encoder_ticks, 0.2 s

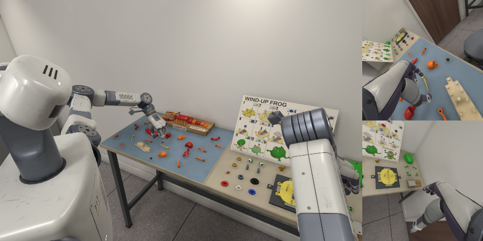R joints 94 31 -67 91 -118 94 -128, 633 -129 289, 0 0 -100, 100 0 0, 96, tips 15 -12 123, 21 106 124, 4 106 125, -13 107 122, -28 104 102. L joints 53 99 -74 81 140 -68 -93, 365 579 54, 0 -3 -100, -51 86 -2, 36, tips 15 -12 124, 16 -82 125, 6 -44 74, -10 -40 66, -22 -39 59. Torso joints 602. Base. Camera 228 -386 685, 24 85 -48, 96 -29 -3
3112,2405,1286,3079,704,3116,596,96,15,-12,123,21,106,124,4,106,125,-13,107,122,-28,104,102,2652,3179,1206,2969,3644,1271,988,36,15,-12,124,16,-82,125,6,-44,74,-10,-40,66,-22,-39,59,602,0,0,2048

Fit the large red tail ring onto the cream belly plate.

3112,2405,1286,3079,704,3115,596,96,15,-12,123,21,106,124,4,106,125,-13,107,122,-28,104,102,2671,3067,1278,2919,3539,1279,1127,36,15,-12,124,16,-82,125,6,-44,74,-10,-41,66,-21,-39,59,602,0,0,2048
